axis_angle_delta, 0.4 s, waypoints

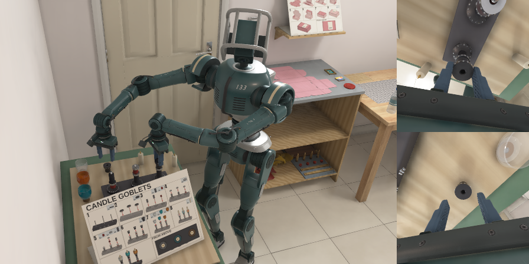R 573 -364 943, 0 0 -100, 39 -92 0, 53. L 469 -110 1004, 0 -1 -100, -31 -95 1, 36. Base. Camera 1420 933 2115, -63 -54 -56, -67 75 3

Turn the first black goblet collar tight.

right position: 0.0 0.0 0.0; rotation: 0.26 0.78 -0.57 0.3
left position: -0.1 0.0 0.0; rotation: -0.01 -0.02 -1.00 49.5; gripper: 3.1
base: 0.0 0.0 0.0
